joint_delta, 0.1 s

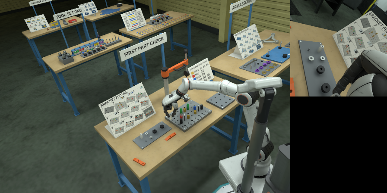R joints -28 14 93 18 56 -72, 557 381 143, 0 2 -100, 37 93 2, 3, tips 22 48 176, 23 81 179, 9 64 89, -15 60 79, -31 59 72. Torso joints 406. Base. Camera -630 732 1211, 81 -13 -57, -25 -96 -14

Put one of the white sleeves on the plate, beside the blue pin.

R558491507500546433497t502516495i502484495m500500500r500500500l501500500 B500500500
